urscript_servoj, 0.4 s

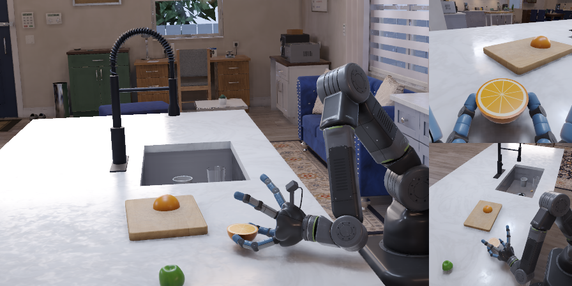R joints -2 32 46 135 65 -105 106, 471 115 71, 86 -50 3, -34 -62 -71, 150, tips 0 -116 126, 115 0 128, 6 54 148, -52 -1 148. Camera 648 1621 576, -7 -98 -21, -100 8 -4
servoj([-0.0307, 0.5560, 0.8055, 2.3481, 1.1288, -1.8291, 1.8584])
rq_move(0)
set_thumb([0.000, -0.116, 0.126])
set_index([0.115, 0.000, 0.128])
set_middle([0.006, 0.054, 0.148])
set_ring([-0.052, -0.001, 0.148])

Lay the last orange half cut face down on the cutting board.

servoj([-0.0213, 0.5308, 0.8176, 2.3509, 1.1384, -1.8144, 1.8449])
rq_move(20)
set_thumb([0.000, -0.117, 0.125])
set_middle([0.000, 0.043, 0.147])
set_ring([-0.038, 0.008, 0.146])
